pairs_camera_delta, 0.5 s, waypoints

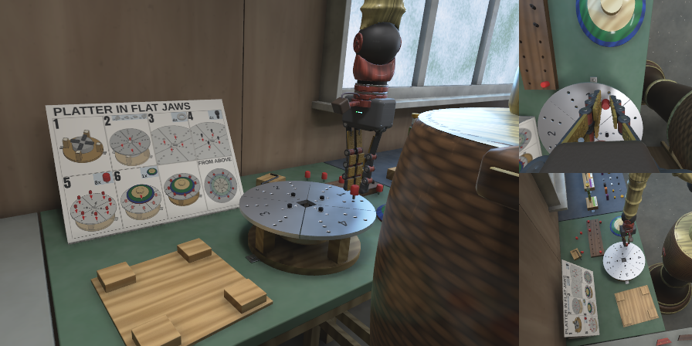R 211 20 746, -4 95 31, 59 27 -76, 17. Camera 1202, 3 -95 -32

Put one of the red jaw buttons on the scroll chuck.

position x=-1 y=+10 z=+3 grip=-2
